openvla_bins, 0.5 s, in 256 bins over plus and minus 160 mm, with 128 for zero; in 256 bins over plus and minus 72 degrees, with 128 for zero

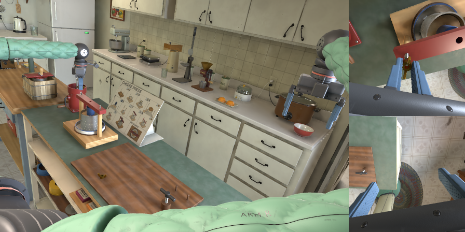R 395 6 705, -15 90 41, 87 31 -39, 110. L -544 -168 1373, -15 90 41, 25 43 -87, 17. Base. Camera 749, 15 -90 -41

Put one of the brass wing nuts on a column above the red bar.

128 128 128 128 128 128 255 128 131 130 129 128 128 0 128 128 128
